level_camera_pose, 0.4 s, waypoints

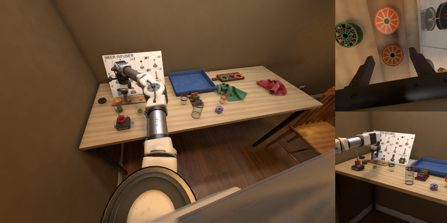R -305 546 622, -15 99 -4, -24 0 97, 70. Camera 598, 0 75 66, 100 0 0
R424636406485599496476500597070

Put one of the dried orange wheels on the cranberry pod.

R424642406485599497483500599045
